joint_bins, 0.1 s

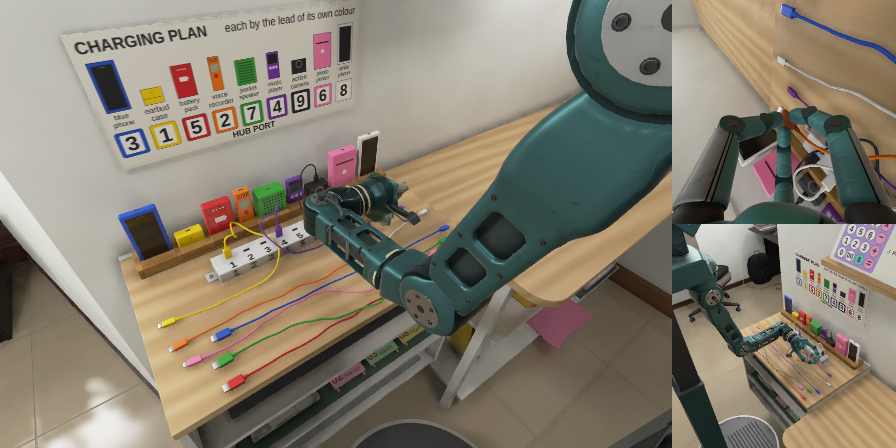R joints -5 9 79 -87 -94 -58, 476 -184 84, 33 -73 -60, 35 69 -64, 11, tips 0 -10 150, 14 8 152, -13 8 152. Torso joints 742. Base. Camera 10 283 592, 61 -42 -67, -55 -83 1

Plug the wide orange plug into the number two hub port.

125 131 114 128 126 153 0 128 128 128 128 128 128 128 128 128 128 128 128 128
